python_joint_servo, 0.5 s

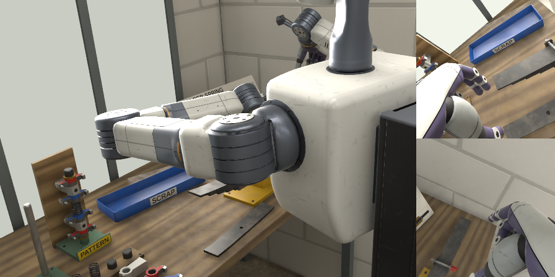R joints 68 50 -44 84 32 -100 90, 662 -456 1177, 30 9 -95, 29 -96 0, 72, tips 15 -12 123, 15 106 124, 6 44 74, -10 40 66, -21 39 60. L joints 82 17 -91 115 48 -106 112, 477 8 1049, 0 0 -100, -95 -33 0, 60, tips 15 -9 124, 24 -84 126, 6 -84 125, -10 -40 66, -22 -39 60. Torso joints 792. Base. Camera -497 611 1598, 80 -46 -38, -53 -84 -9
right.servo_j([1.192, 0.876, -0.768, 1.467, 0.554, -1.754, 1.566])
right.gripper.move(0.072)
right.move_thumb(0.015, -0.012, 0.123)
right.move_index(0.015, 0.106, 0.124)
right.move_middle(0.006, 0.044, 0.074)
right.move_ring(-0.010, 0.040, 0.066)
right.move_little(-0.021, 0.039, 0.060)
left.servo_j([1.437, 0.303, -1.595, 2.009, 0.836, -1.845, 1.958])
left.gripper.move(0.060)
left.move_thumb(0.015, -0.009, 0.124)
left.move_index(0.024, -0.084, 0.126)
left.move_middle(0.006, -0.084, 0.125)
left.move_ring(-0.010, -0.040, 0.066)
left.move_little(-0.022, -0.039, 0.060)
torso.move(0.792)
base.move(0.000, 0.000, 0.000)

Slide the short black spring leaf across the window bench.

right.servo_j([1.199, 0.875, -0.768, 1.465, 0.555, -1.759, 1.562])
right.move_index(0.016, 0.106, 0.124)
left.servo_j([1.443, 0.303, -1.591, 2.010, 0.843, -1.848, 1.957])
left.move_index(0.023, -0.084, 0.126)
left.move_little(-0.021, -0.039, 0.060)
torso.move(0.737)
